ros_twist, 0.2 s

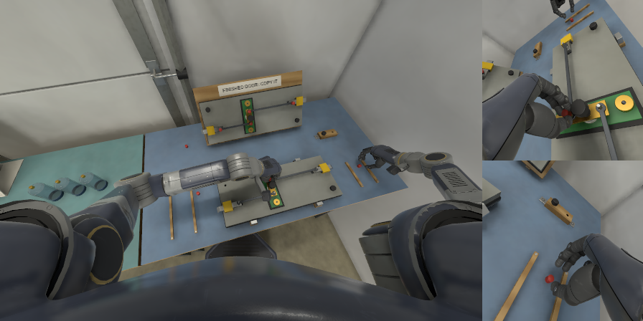R 459 -560 47, 8 2 -100, 96 26 9, 24, tips 15 28 124, 24 66 125, 6 66 125, -10 40 66, -21 39 60. L 363 -114 85, 4 -6 -100, -50 86 -7, 5, tips 15 -37 124, 24 -57 125, 6 -57 125, -10 -43 56, -22 -42 51. Base. Head 0 60. Camera 99 -3 692, 50 0 -87, 0 -100 0

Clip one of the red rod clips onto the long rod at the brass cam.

right_twist: {linear: {x: 0.000, y: 0.000, z: 0.000}, angular: {x: 0.00, y: 0.00, z: 0.00}}
right_gripper: {position: 0.024}
right_thumb: {thumb_x: 0.000, thumb_y: 0.000, thumb_z: 0.000}
right_index: {index_x: 0.000, index_y: 0.000, index_z: 0.000}
right_middle: {middle_x: 0.000, middle_y: 0.000, middle_z: 0.000}
right_ring: {ring_x: 0.000, ring_y: 0.000, ring_z: 0.000}
right_little: {little_x: 0.000, little_y: 0.000, little_z: 0.000}
left_twist: {linear: {x: 0.000, y: 0.000, z: 0.000}, angular: {x: 0.00, y: 0.00, z: 0.00}}
left_gripper: {position: 0.000}
left_thumb: {thumb_x: 0.000, thumb_y: 0.000, thumb_z: 0.000}
left_index: {index_x: 0.000, index_y: 0.000, index_z: 0.000}
left_middle: {middle_x: 0.000, middle_y: 0.000, middle_z: 0.000}
left_ring: {ring_x: 0.000, ring_y: 0.000, ring_z: 0.000}
left_little: {little_x: 0.000, little_y: 0.000, little_z: 0.000}
cmd_vel: {linear: {x: 0.000, y: 0.000}, angular: {z: 0.00}}
head: {pan: 0.00, tilt: 0.00}
